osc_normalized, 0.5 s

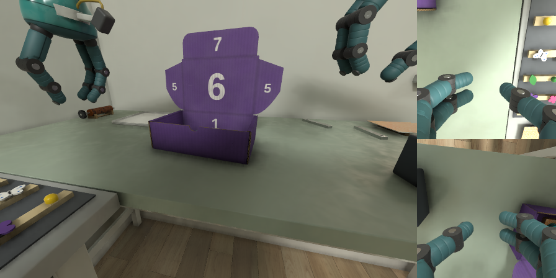R 465 -111 979, 2 18 -98, -20 96 17, 30, tips 0 -24 145, 12 22 146, -12 23 147. L 394 339 938, -1 19 -98, -100 0 1, 30, tips 0 24 145, 12 -24 146, -12 -23 147. Base. Head 17 21. Camera 186 27 961, 90 27 -35, 29 -96 0

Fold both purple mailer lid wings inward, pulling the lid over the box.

[0.095, 0.062, 0.063, 0.026, -0.051, 0.246, 0.53, 0.000, 0.000, 0.000, 0.000, 0.000, 0.000, 0.000, 0.000, 0.000, 0.077, 0.050, 0.098, -0.049, 0.029, -0.554, 0.52, 0.000, 0.029, 0.013, 0.000, -0.011, 0.006, 0.000, -0.016, 0.006, 0.000, 0.000, 0.000, 0.000, 0.000]
